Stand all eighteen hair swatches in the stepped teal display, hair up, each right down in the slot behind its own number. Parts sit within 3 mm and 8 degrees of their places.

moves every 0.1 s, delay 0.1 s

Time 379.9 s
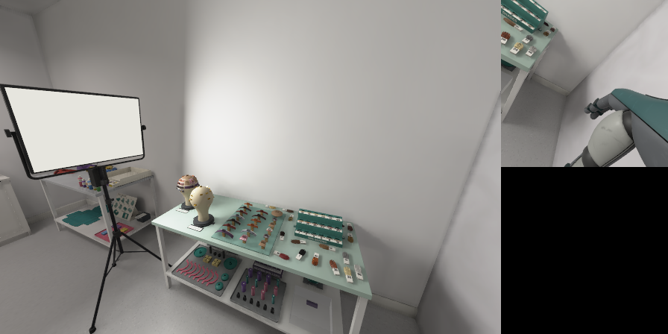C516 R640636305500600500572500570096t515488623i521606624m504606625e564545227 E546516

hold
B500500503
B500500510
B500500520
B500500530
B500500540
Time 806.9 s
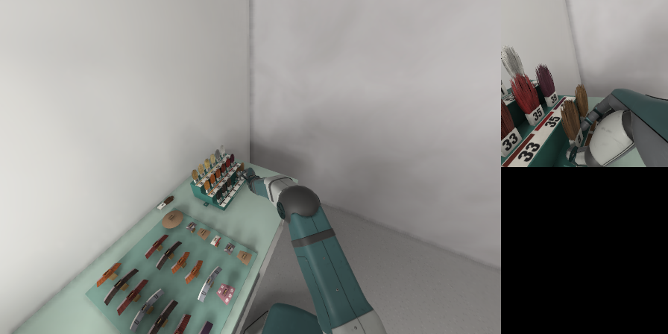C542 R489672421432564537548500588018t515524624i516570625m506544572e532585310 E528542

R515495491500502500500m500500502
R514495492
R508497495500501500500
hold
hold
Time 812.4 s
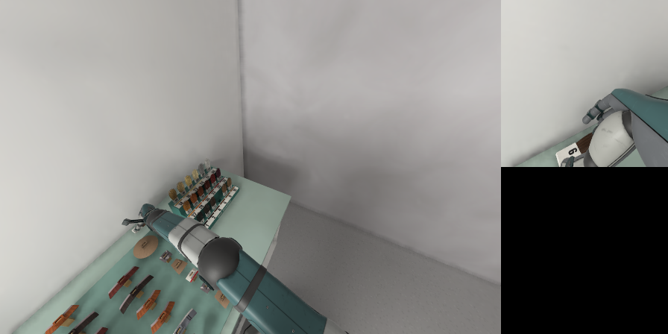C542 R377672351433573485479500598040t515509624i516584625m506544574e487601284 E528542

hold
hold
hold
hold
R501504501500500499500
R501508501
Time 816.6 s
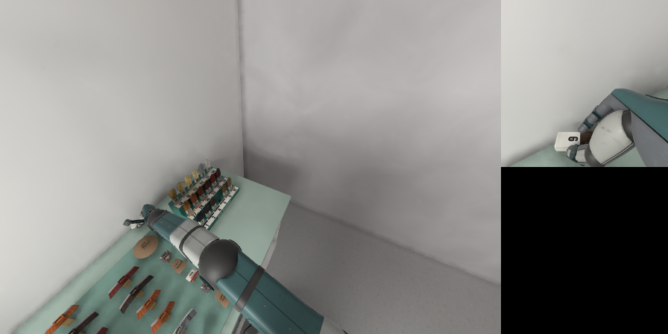C542 R377674351434574485478500598012t516526625i515563626m506544571e486603282 E528542

B460500501
B462500501
B474500500
hold
hold
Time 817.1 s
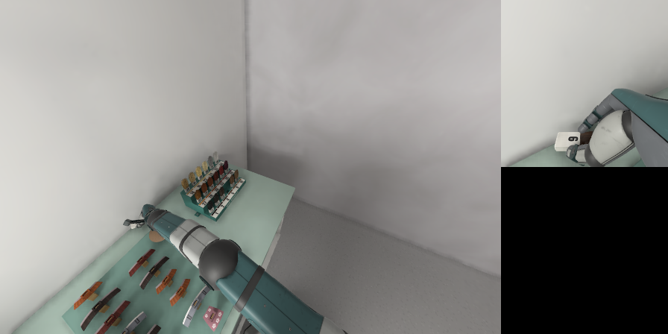C542 R377674352434574486478499598012t516526625i515563626m506544571e487603285 E528542

hold
hold
hold
hold
R510491494
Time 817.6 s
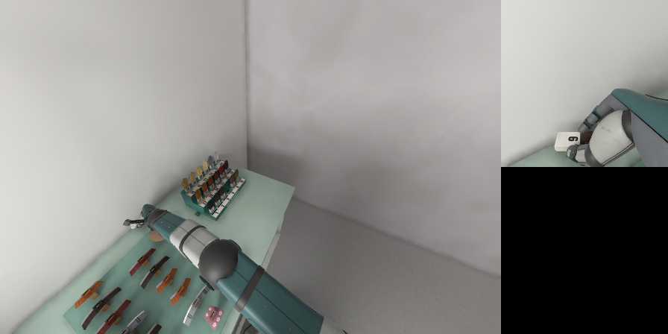C542 R377674351434574485478500598012t516526625i515563626m506544571e487603284 E528542

R520482488
R528474484
R531472482
R534470480
R536469479499501500500
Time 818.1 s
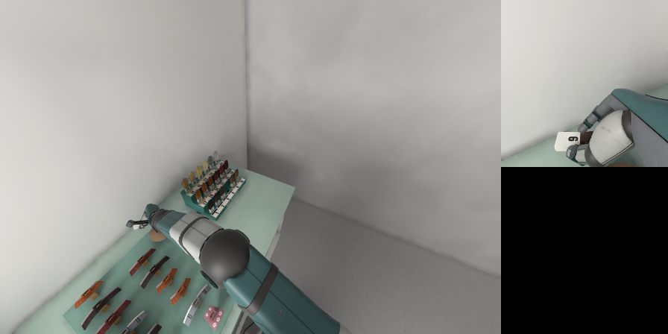C542 R390663344434574486479499598012t516526625i515563626m506544571e495577279 E528542

R540471482
R543477487500502499500t501503499m500500499
R547489496500504499500
R549501506499506499500
R549509512499507499500
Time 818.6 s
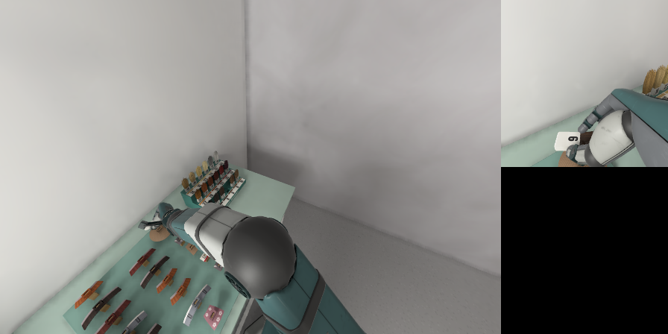C542 R413652338433574490484499599013t516526625i515563626m506544571e509558273 E528542

R548513515500507500500
R549514517500508500500
R549514518500508500500
R549514518500508499500
R548514517500508499500
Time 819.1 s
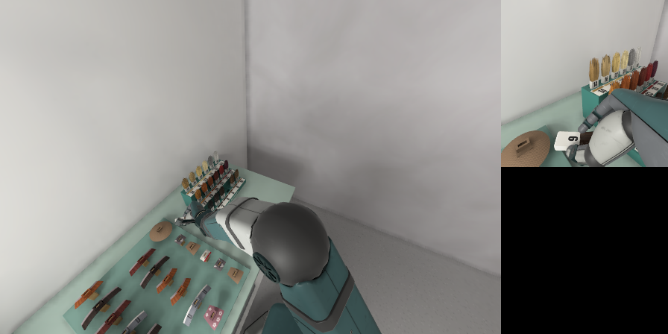C542 R439659347432573499498499600013t516526624i515563626m506544571e517555277 E528542

R549514517500509500500
R549514517500509500500
R549514518500509500500
R549514518500510500500
R549514517500510500500
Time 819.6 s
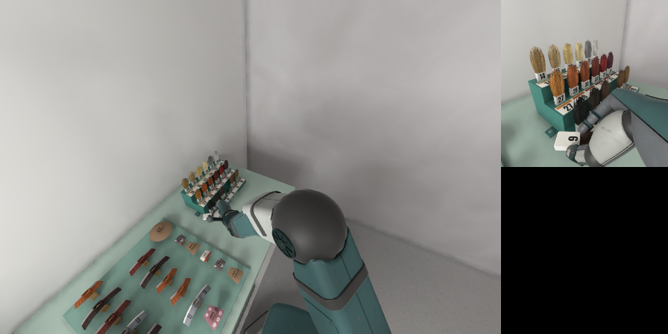C542 R465666356433573511515499599013t516526624i515563626m506544570e525555283 E528542

R549514517500510499500
R550514517500510499500
R547514516500510500500
R533515511500507500500
R518515506500504500500
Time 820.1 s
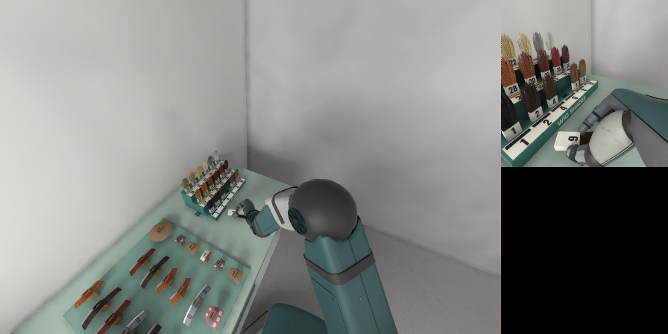C542 R490674364436573522532500595013t516526624i515563626m506544570e532559290 E528542

R508513503
R504511501500501501500t500502499
Rt500501500i500499500
R500502500t500499500i500501500
Rt500497500i499504500
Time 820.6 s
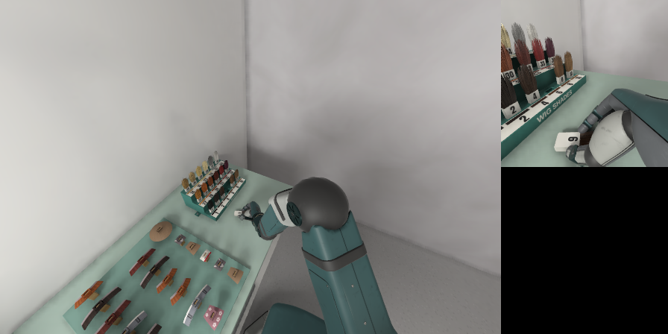C542 R493679366436573524535500594013t516525624i515562626m506544570e532562294 E528542

R500501500t500495500i499506500
Rt499493500i499513500m500500502
Rt499493500i500513500
Rt499495500i500512500m500500502
R500500500t498496500m500500502
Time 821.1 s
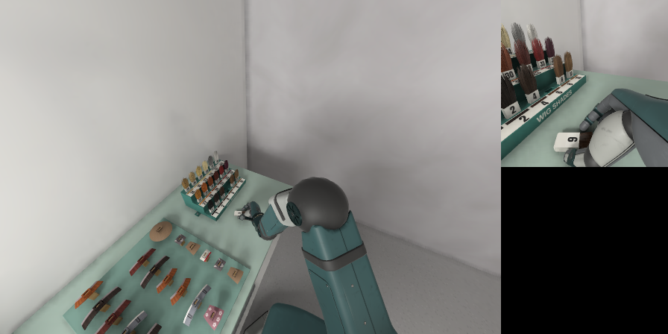C542 R493679366436573524535500594026t516518624i515574625m506544572e532562294 E528542

R500495500500500500500t498501500i500504500
R500488500t499505500i500497500m500499500
R500484499t500506500i500495500m500500498
R500485500
R499492500t500501500i500499500m500500501
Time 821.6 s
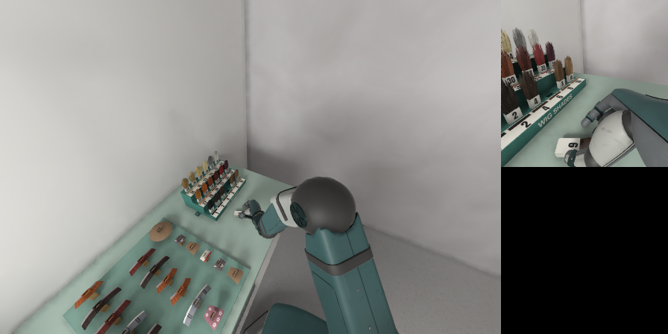C542 R493674365436573524535500594023t515521624i515575625m506543572e533558290 E528542

R499497500t500502500i500498500m500500501
Rt500499500i500501500m500500502
Ri500499500
R501499500500500499500
R503498501498497494500
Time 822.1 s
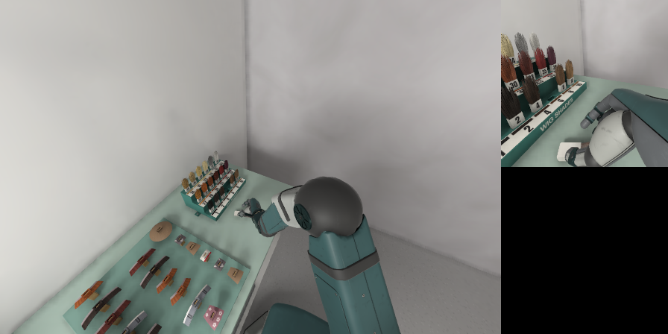C542 R493673365436573524535500594022t515521624i515573625m506543574e533557289 E528542

R506497502496494489500
R508496502494491485500
R508496502493489482500
R507496503492487481500
R507496503491485481500
